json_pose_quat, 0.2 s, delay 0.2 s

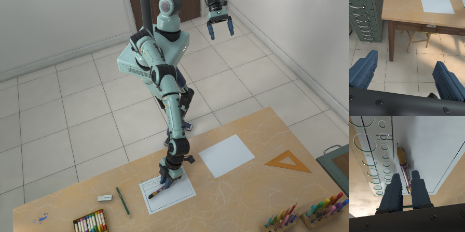R 296 -718 781, -22 -36 -90, 85 -52 0, 19. L 306 56 996, 46 -62 -63, -79 -61 2, 94. Camera 626 -1130 1882, -31 54 -78, 92 39 -10
{"right": {"position": [0.296, -0.718, 0.781], "rotation": [0.105, 0.851, 0.479, -0.191], "gripper": 0.019}, "left": {"position": [0.306, 0.056, 0.996], "rotation": [0.196, 0.812, -0.395, 0.381], "gripper": 0.094}}

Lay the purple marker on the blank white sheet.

{"right": {"position": [0.296, -0.718, 0.771], "rotation": [0.106, 0.851, 0.478, -0.190]}}
